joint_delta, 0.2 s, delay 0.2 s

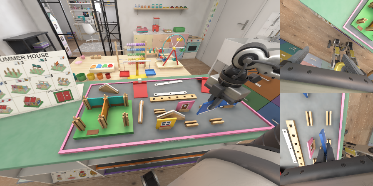R joints 86 114 -80 135 -85 93 -62, 224 -417 133, 0 0 -100, -99 12 0, 5. L joints 20 115 17 125 -47 104 -140, 242 322 318, 0 0 -100, 0 -100 0, 110. Torso joints 359. Base. Head -25 42. Camera 116 -36 439, 67 -31 -67, -42 -91 0

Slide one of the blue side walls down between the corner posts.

R504290564531544551613495 L500500500499500501500500 B500500500
